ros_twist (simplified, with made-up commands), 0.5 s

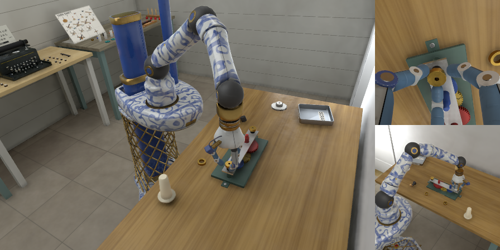R 582 -78 913, -1 0 -100, -92 40 1, 29, tips 0 -22 147, 20 12 146, -20 11 146. Base. Camera 1027 -524 1504, -68 46 -57, 60 79 -8

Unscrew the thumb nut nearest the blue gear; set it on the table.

twist: {linear: {x: 0.001, y: 0.000, z: -0.001}, angular: {x: 0.01, y: -0.01, z: -0.12}}
gripper: {position: 0.007}
thumb: {thumb_x: 0.000, thumb_y: 0.013, thumb_z: -0.006}
index: {index_x: -0.015, index_y: -0.010, index_z: -0.008}
middle: {middle_x: 0.019, middle_y: -0.010, middle_z: -0.009}
cmd_vel: {linear: {x: 0.000, y: 0.000}, angular: {z: 0.000}}
